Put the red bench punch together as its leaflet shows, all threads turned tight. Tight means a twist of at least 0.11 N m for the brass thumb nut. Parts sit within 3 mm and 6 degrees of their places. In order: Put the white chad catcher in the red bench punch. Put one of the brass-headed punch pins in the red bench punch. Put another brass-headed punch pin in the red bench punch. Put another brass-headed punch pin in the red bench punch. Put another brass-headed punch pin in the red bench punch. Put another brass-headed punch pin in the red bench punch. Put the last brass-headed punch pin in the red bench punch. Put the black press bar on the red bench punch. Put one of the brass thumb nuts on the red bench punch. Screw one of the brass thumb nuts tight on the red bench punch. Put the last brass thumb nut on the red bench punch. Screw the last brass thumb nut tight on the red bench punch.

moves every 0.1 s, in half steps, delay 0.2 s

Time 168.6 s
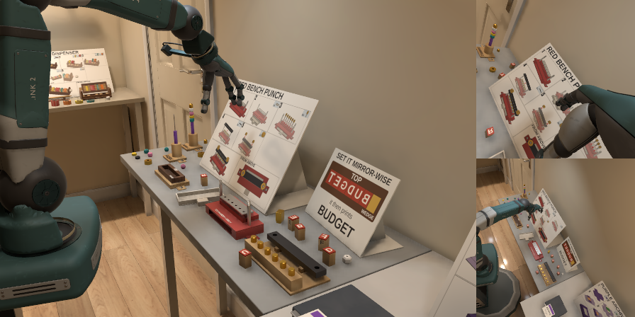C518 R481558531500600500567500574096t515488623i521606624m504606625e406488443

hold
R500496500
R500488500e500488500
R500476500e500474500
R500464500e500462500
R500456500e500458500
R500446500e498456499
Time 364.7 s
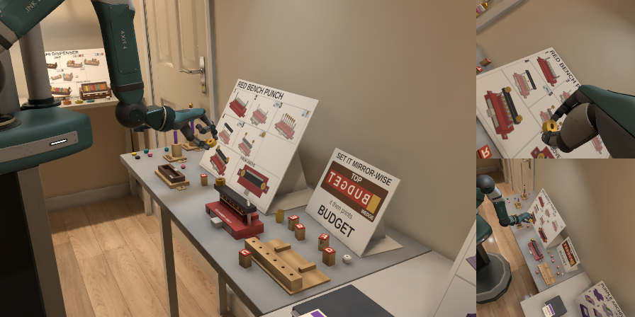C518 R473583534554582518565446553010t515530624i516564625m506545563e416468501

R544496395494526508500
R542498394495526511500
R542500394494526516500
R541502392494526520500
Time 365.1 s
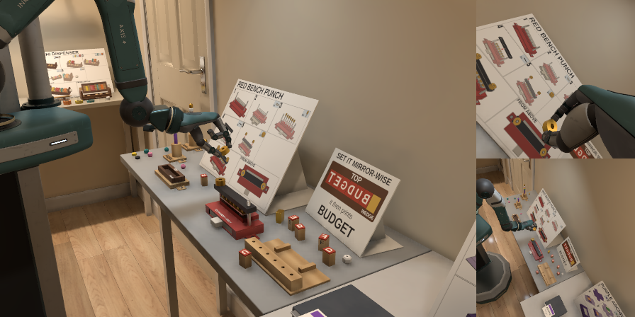C518 R482583514552585507576451542010t515530624i515564625m506545563e418465490

R536504399493524524500
R532504406494522527500
R527506412494520530500
R523508419495518533500
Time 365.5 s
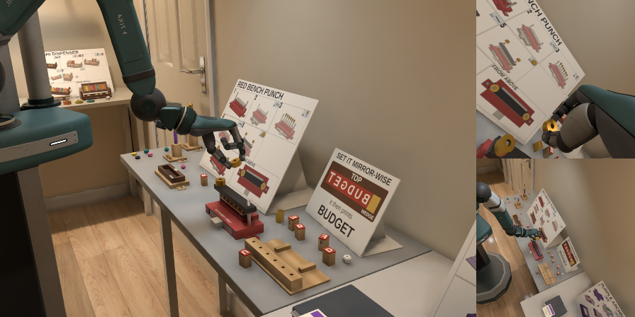C518 R489584493539592496589464530010t515530624i515565625m506545563e417462480

R521510425497516534500
R521510430498514532500
R518514437498512528500
R513522448500510522500
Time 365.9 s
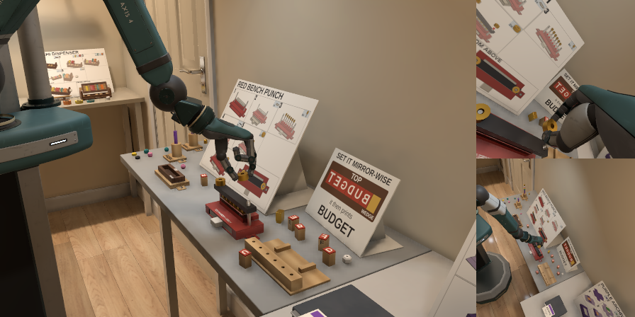C518 R493586477516598490597487519010t515530624i515565625m506545563e416460472

R507528468498506513500
R504530486499502504500
R501520496
hold
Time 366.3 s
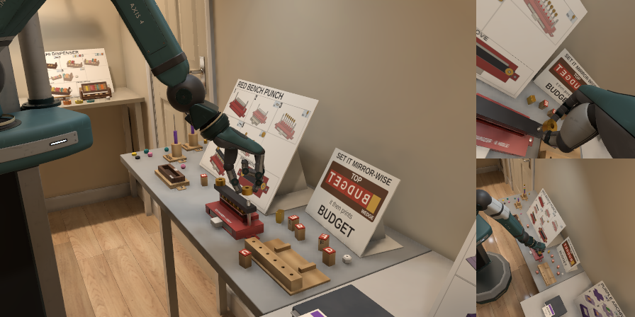C518 R495591469501599489599500513010t515530624i515565625m506545563e419463468

hold
hold
R503506502
R504510505
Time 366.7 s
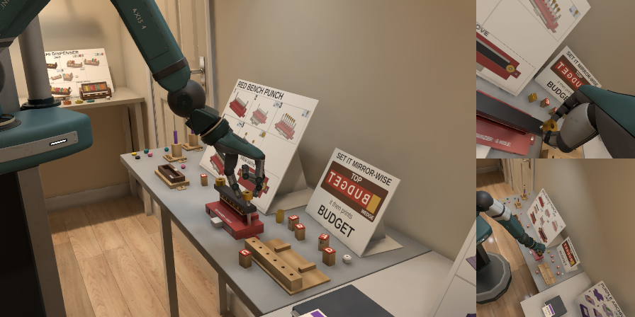C518 R495593469502599489599500513010t515530624i515565625m506545563e421464468

R504514505
R501514503
hold
hold
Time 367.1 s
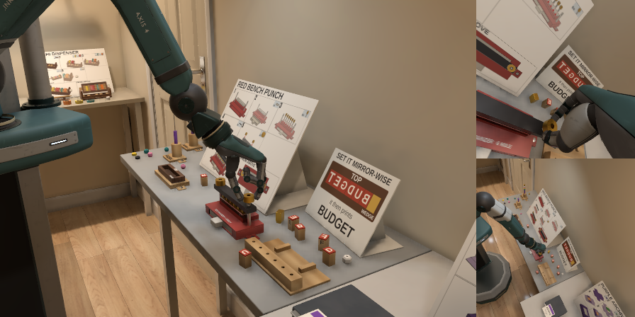C518 R496595469502599489599500513010t515530624i515565625m506545563e422466468

hold
R500502500
R500504500
R500502500502504501500
R501500498506510502500
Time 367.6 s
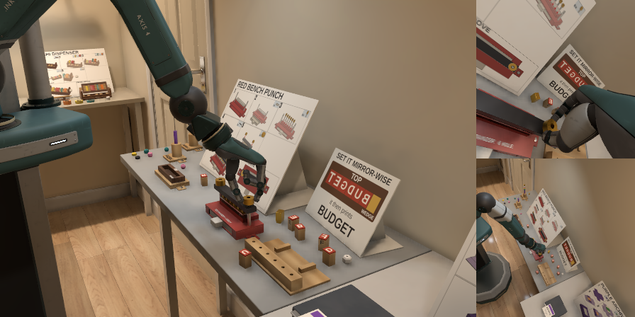C518 R496596470502599489599500513010t515530624i515565625m506545563e423467468

R499502497512518501500
R499500497517524499500
R501500496519526501500
R499500494520528499500
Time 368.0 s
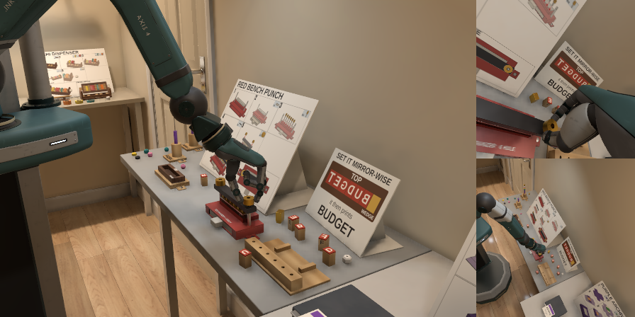C518 R496596470501600495600499505009t515530624i515565625m506545563e424467468

R499500494520530499500
R499502494521530497500
R499502494519528496500
R498502496521528494500
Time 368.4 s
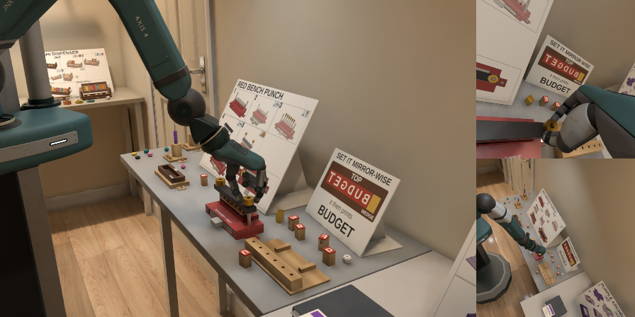C518 R496596469502600509599500484009t515530624i515565625m506545563e423467467

R498502496522528493500
R496502495522528493500
R496502495520526492500
R496502495521526490500
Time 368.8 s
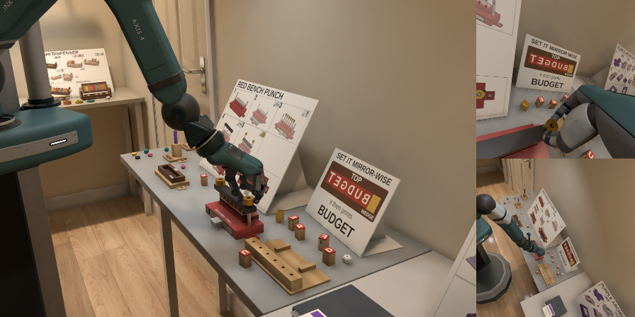C518 R496596469509597523594499465009t515530624i515565625m506545563e424467466

R496502495519524489500
R497502498519522489500
R497502498516518491500
R497502498511512495500t502509498i502491498
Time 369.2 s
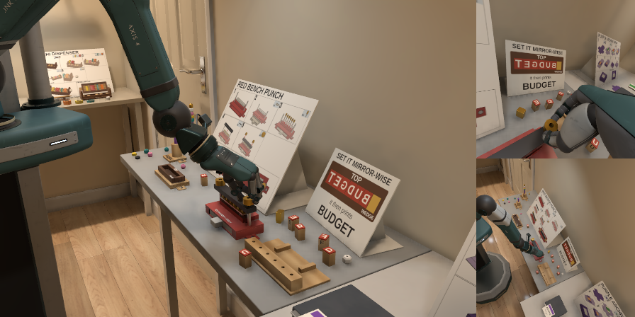C518 R496596469521592534586499448009t515530624i515565625m506545563e424468465

Rt501503499i501497499
Rt500499500i500501500
Rt500497500i500503500
Rt500495500i500505500
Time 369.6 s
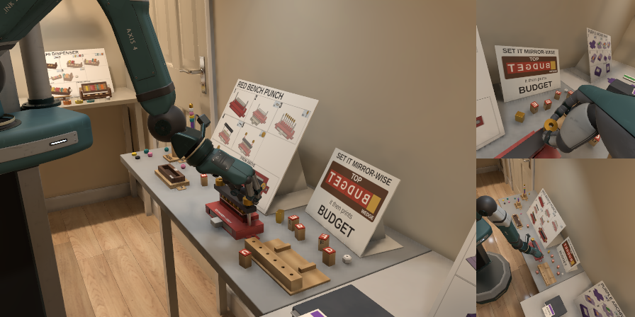C518 R495596469526589538582500442011t515530624i516566625m506545563e425469465

Rt500483500i500515500m500499505
Rt500485500i500513500m500500506
Rt500489500m500500506
Ri500502500m500500506
Rm500499505
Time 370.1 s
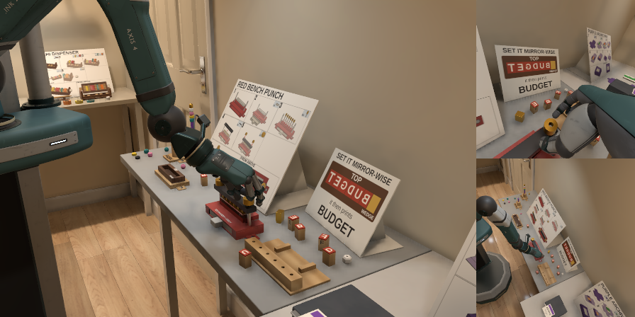C518 R495596469526589538582500442029t515517624i515578625m506544567e425469465

Rm500499504
R501500498497496498500
R499502497491492496500
R495502497483486496500
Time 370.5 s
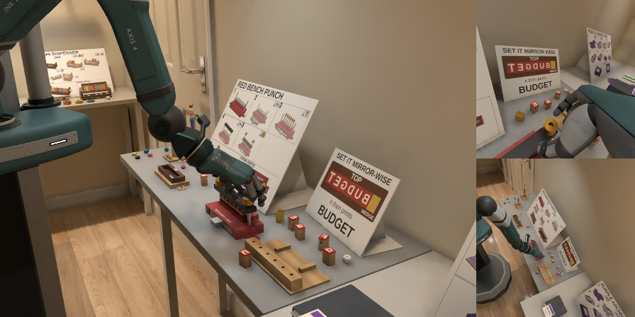C518 R495596469526589538582500442034t515513624i515580625m506544573e425469465

R494502498479480496500
R494502498474478495500
R495504497473476494500
R493504496473476494500
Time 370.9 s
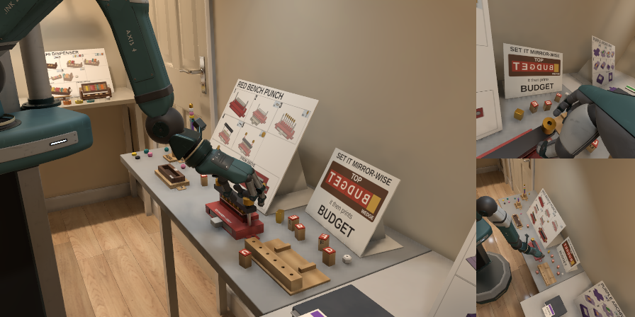C518 R495597468526592531587492451034t515513624i515580625m506544574e426469465

R493504496473478494500
R492504497473478494500
R492504497473478494500
R494504498473478494500
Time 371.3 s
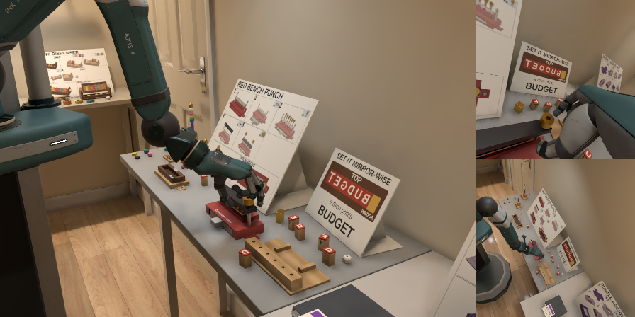C518 R494598467526595517593480469034t515513624i515580625m506544574e426470465

R494504498474480495500
R494502498481486497500
R497502498488490497500
hold
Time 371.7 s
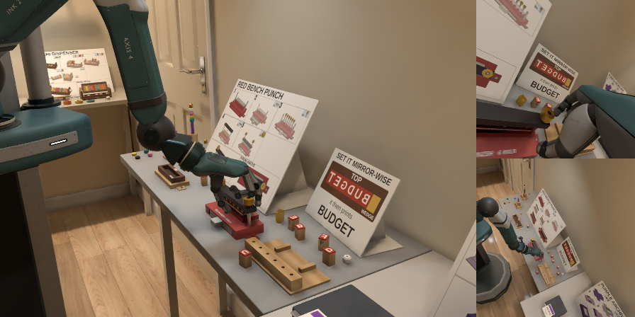C518 R492599466528596503595472488034t515513624i515580625m506544574e427471465

R500500500498498499500
hold
hold
R487500501
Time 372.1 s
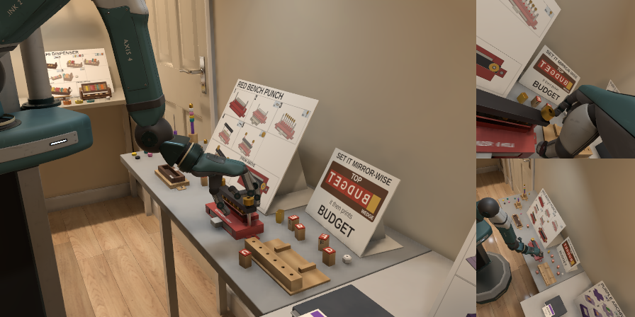C518 R492599465530595498595470494034t515513624i515580625m506544574e428471465

R473502504
R474502507500498500500
R480500508
R486500510
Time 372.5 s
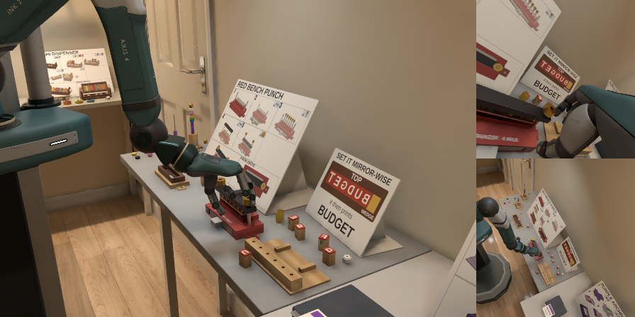C518 R489599466530595498595470494035t515513624i515581625m506544574e427471465

R487500513500498500500i501496500
R487500516500496500500i502495500
R491500521i503495500
R497500522500494500500
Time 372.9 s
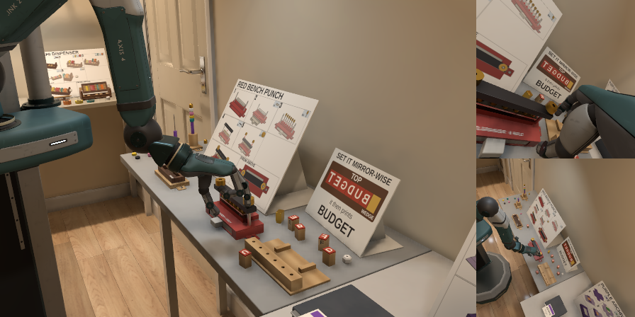C518 R486599467530595499595470495035t515513624i513583625m506544574e427471466

R500500529i504495500
R504500534497492501500i504494500
R508500539497490501500i505493500
R510500543
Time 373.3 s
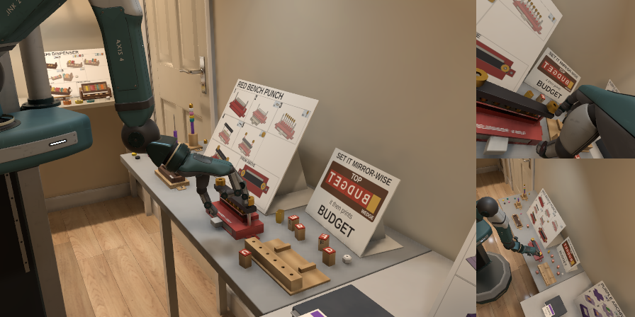C518 R485599467530595500595470495035t515513624i513583625m506544574e427470466

R513500545497490501500i506494501
R518500545i506494501
R519502547
R519504544i507497500
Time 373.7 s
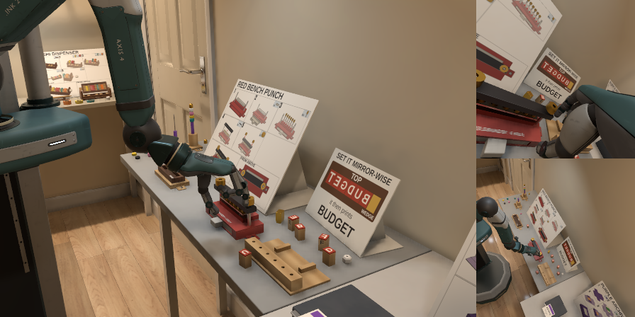C518 R486599467530595500595470495034t515513624i513579625m506544574e427470466

R512502537497492501500i507493500
R503500517497496501500i506487500
R501500496500500500500i502490499
R503502485500502500500i500493499
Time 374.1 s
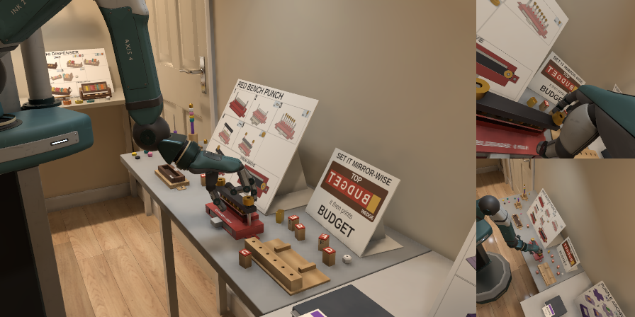C518 R490599472530595500595470498034t515513624i520581626m506544574e427471468

R498502482500504500500i498494499
R492500480i496493499
R488500482502504501500i495491499
R483500489i496487499
